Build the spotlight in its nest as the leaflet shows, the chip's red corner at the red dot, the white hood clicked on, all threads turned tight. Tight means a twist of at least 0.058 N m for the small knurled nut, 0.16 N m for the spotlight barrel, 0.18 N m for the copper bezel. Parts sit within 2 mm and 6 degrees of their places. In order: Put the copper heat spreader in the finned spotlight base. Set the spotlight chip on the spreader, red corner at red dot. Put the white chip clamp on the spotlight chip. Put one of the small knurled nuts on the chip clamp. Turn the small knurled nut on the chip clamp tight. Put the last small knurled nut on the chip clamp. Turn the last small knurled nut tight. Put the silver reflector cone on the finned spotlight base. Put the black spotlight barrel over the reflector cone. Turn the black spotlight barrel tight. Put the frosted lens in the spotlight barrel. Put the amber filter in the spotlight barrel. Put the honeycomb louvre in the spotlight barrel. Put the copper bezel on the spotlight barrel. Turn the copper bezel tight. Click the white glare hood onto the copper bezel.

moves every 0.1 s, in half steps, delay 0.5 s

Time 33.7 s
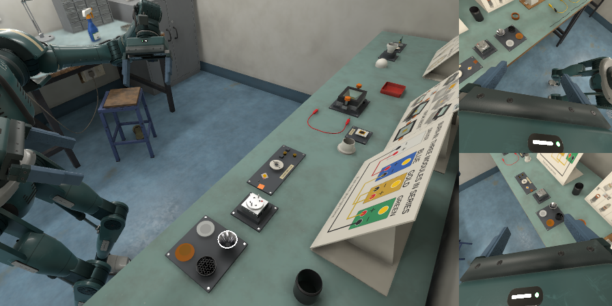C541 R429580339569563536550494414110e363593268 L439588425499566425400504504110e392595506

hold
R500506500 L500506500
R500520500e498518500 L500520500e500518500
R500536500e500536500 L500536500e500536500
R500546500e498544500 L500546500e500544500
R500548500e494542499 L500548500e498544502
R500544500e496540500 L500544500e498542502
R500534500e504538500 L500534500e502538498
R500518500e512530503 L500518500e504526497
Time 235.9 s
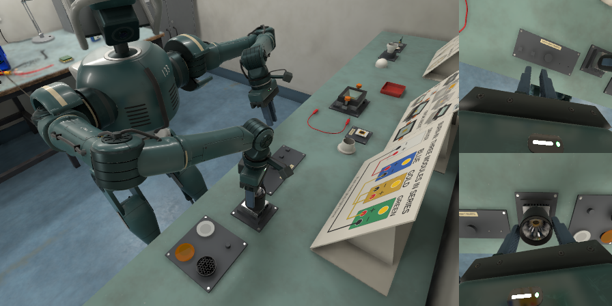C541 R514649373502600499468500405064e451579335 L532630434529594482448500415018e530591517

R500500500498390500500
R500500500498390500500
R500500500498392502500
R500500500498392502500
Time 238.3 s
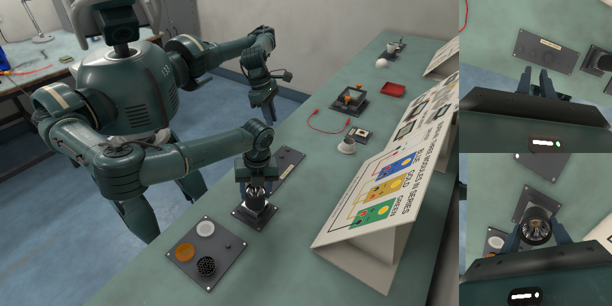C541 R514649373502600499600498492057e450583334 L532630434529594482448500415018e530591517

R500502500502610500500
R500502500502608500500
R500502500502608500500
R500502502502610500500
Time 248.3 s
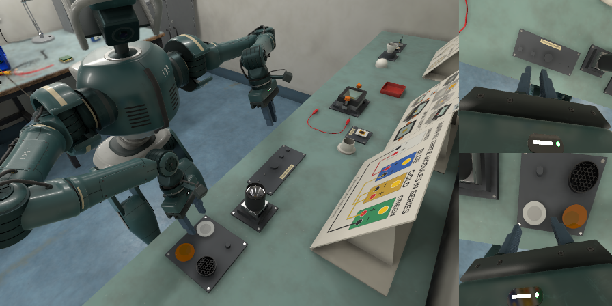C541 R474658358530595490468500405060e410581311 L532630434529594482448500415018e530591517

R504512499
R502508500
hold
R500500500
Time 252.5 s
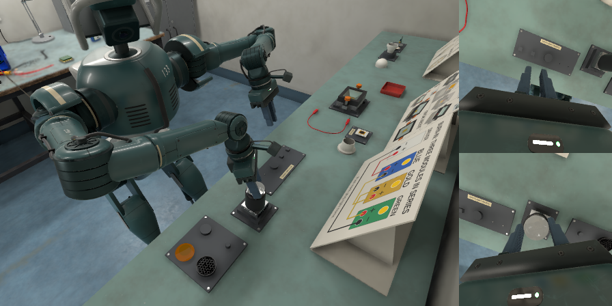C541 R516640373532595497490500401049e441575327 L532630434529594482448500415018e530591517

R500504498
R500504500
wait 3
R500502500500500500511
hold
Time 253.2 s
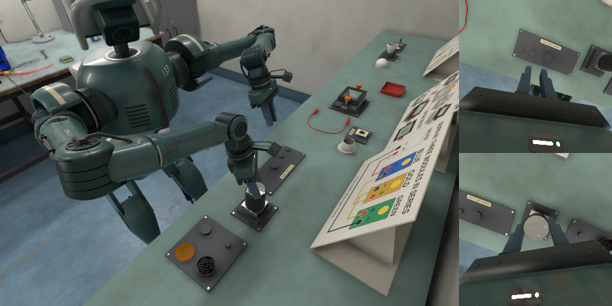C541 R516641372532595497490500401049e441575327 L532630434529594482448500415018e530591517

hold
hold
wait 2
R494488497
R487478492
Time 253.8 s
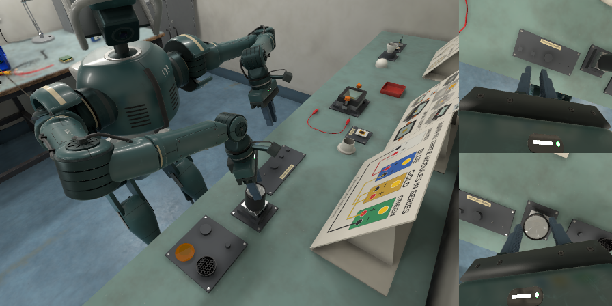C541 R516641372533594496489500401059e441575327 L532630434529594482448500415018e530591517

R463482477500504500500
R438492464500508500500e444484465
R421502454500512500500e428486459
R413510451500516502500
R410516449500520502500
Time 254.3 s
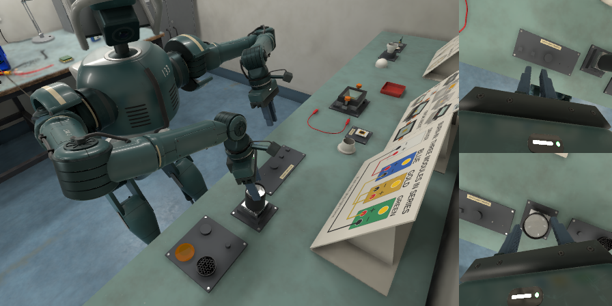C541 R515640372533594497490500401060e441575327 L532630434529594482448500415018e530591517

R410522449500522502500
R412528449502522502500
R414530449502522502500
R415538451500522502500e416520482
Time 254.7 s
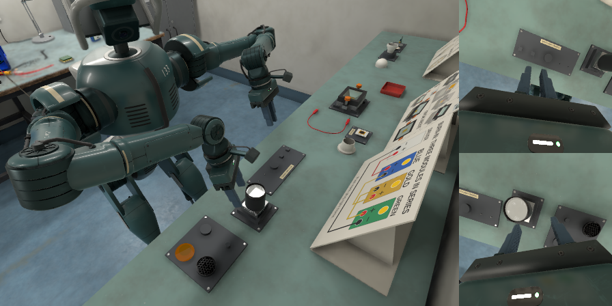C541 R501639364533594494483500402060e430571320 L532630434529594482448500415018e530591517

R419544454500522502500e419522488
R432546461500520502500
R449548472500518502500
R470542482500514502500
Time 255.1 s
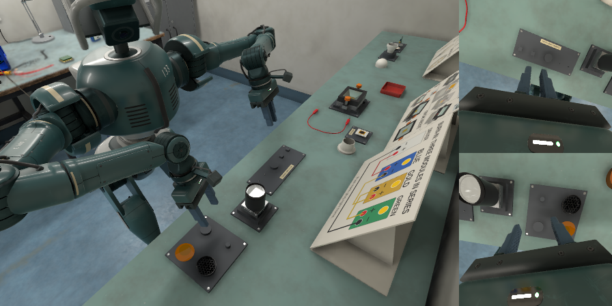C541 R481644352531595490467501406060e411574312 L532630434529594482448500415018e530591517

R485532492500510500500
R496516498
hold
hold
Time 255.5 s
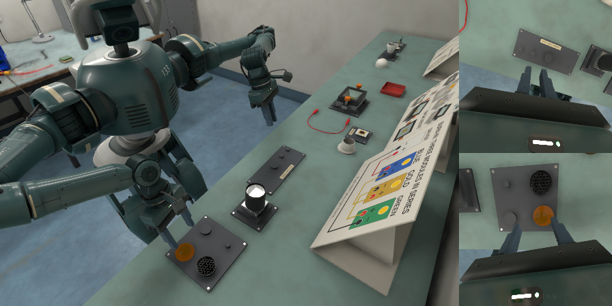C541 R465653343528595485452501412060e393580309 L532630434529594482448500415018e530591517

hold
hold
hold
hold
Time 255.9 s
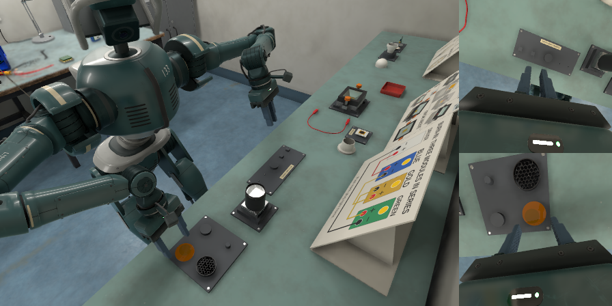C541 R462659341527595484447501415060e389584308 L532630434529594482448500415018e530591517

R513504492
R524508483
R526510483498502500500
R522512485
R513512492
R504512497
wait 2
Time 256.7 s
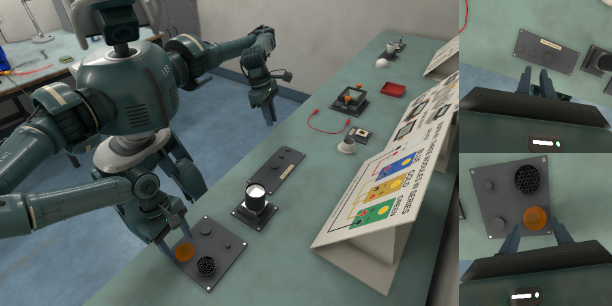C541 R465660339527595484447501415060e391584308 L532630434529594482448500415018e530591517

hold
R500500500500500500487
hold
hold
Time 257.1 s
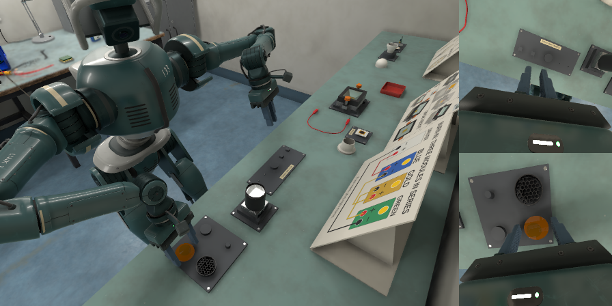C541 R468662337527595482446500416060e394585308 L532630434529594482448500415018e530591517

hold
hold
hold
R502482502e502482502
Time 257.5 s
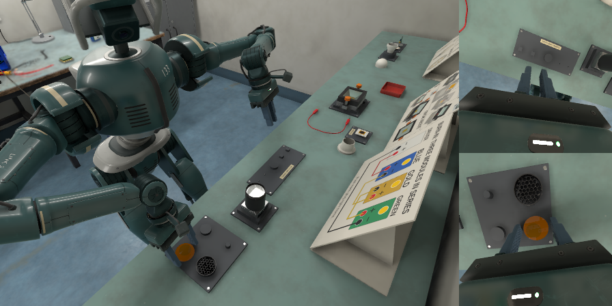C541 R468663337527595482446500416054e394586308 L532630434529594482448500415018e530591517

R505462507500498500500
R522444521500494500500
R538436537500488500500
R552440551500482502500
R561450560500478502500
R568458567500478500500e580468520
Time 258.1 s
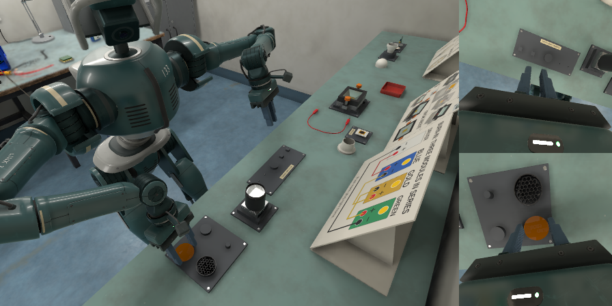C541 R468661338527595483446500416049e394584308 L532630434529594482448500415018e530591517

R568466569502478500500e583472528
R570472571502476500500e583480532
R570478569500476500500e580488536
R563486564500476500500e570494535
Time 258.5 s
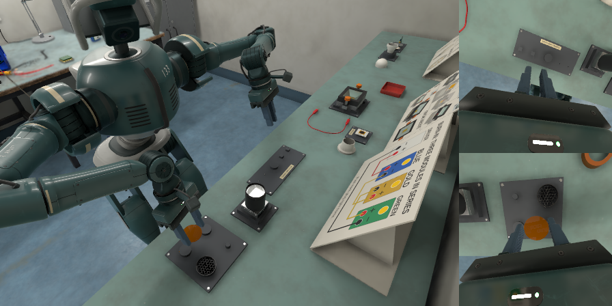C541 R476648345528595485454500411049e402577310 L532630434529594482448500415018e530591517

R552492555500478500500
R536498537500482498500
R521506523502486498500
R511504509502492500500
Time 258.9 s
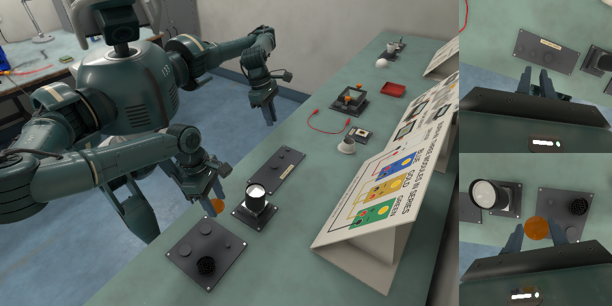C541 R491640360530595490470500405049e421571316 L532630434529594482448500415018e530591517

R504502502500496500500
R500500500
hold
hold
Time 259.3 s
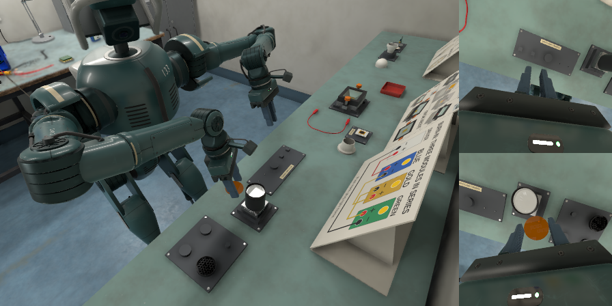C541 R502638372530595495486499401049e433571323 L532630434529594482448500415018e530591517

hold
hold
R518500498
R539502497
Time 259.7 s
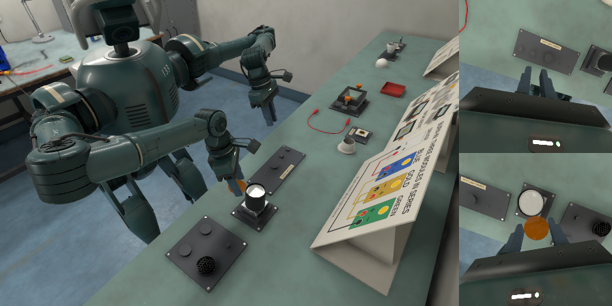C541 R503639374531595497490500400049e435572323 L532630434529594482448500415018e530591517

R551502498500500498500
R553502496
R539504497
R520508498
R508506499
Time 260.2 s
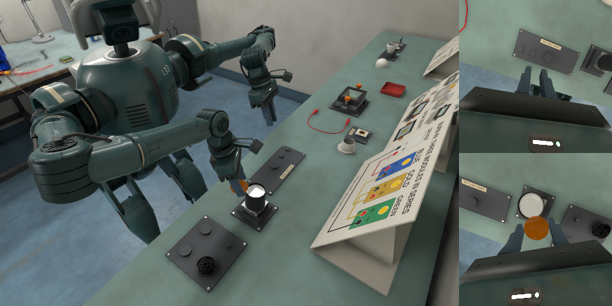C541 R506639373531595497490500401049e435572324 L532630434529594482448500415018e530591517

hold
hold
hold
R500502502
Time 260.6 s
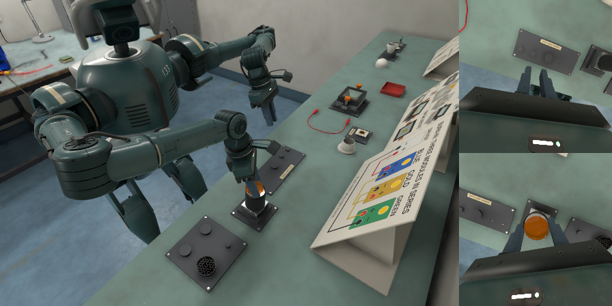C541 R516640373531595497490500401049e441574327 L532630434529594482448500415018e530591517

R500504502
R498504500
R498502500
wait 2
R500500500500500500511
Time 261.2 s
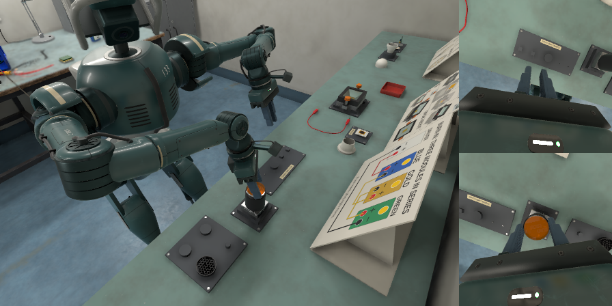C541 R516640373532595497490500401049e442575328 L532630434529594482448500415018e530591517

hold
hold
hold
hold
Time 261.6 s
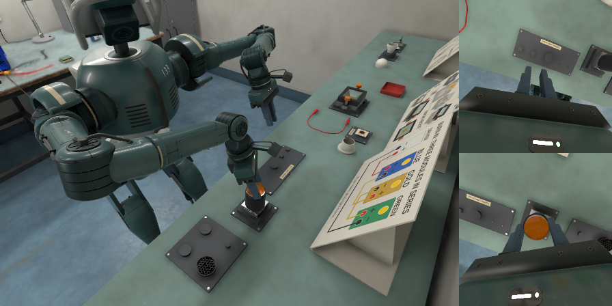C541 R516641373532595497490500401049e442575327 L532630434529594482448500415018e530591517

hold
R498488498
R493476491
R477478475500504500500
R457488454500508500500
R443500441500514500500e438490462
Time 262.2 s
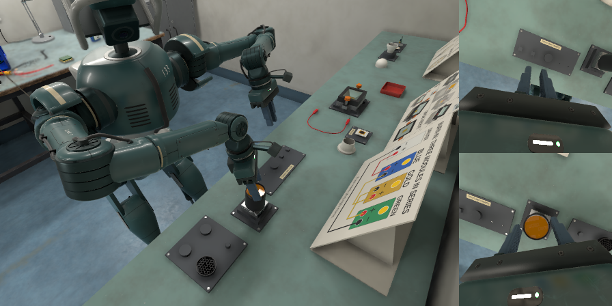C541 R516641373532595497490500401060e442575327 L532630434529594482448500415018e530591517

R436510432500518500500e430496461
R436518430500520500500e424504460
R436524430500522500500
R436528432500522500500
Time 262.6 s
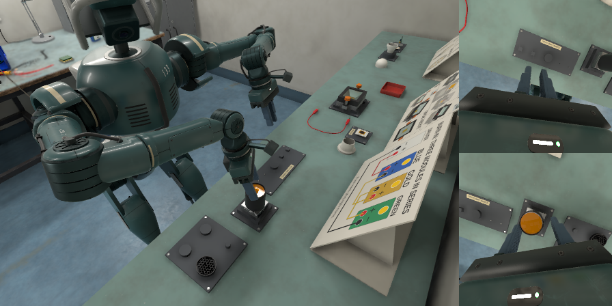C541 R512637369532595496488500401060e438573326 L532630434529594482448500415018e530591517

R436534434500522500500
R437538436500522500500
R441542438498522500500e433520484
R450544447498520502500e451518490
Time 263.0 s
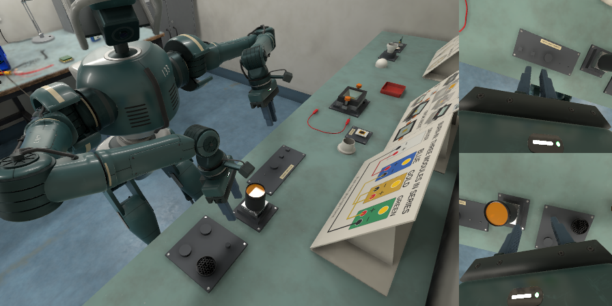C541 R499640354532595492474500403060e423573317 L532630434529594482448500415018e530591517

R462540461500518500500e463518493
R477534475500516500500
R487524488500510500500
R497514496
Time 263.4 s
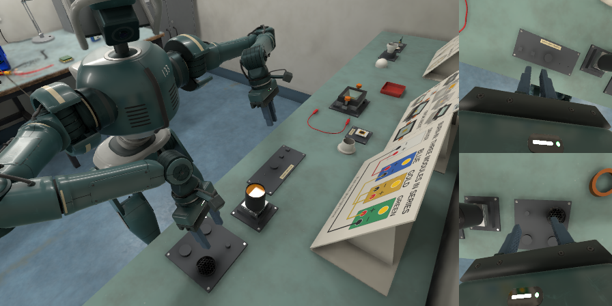C541 R485647339531594487458501409060e406578311 L532630434529594482448500415018e530591517

R500504498500502500500
R500500500
hold
hold
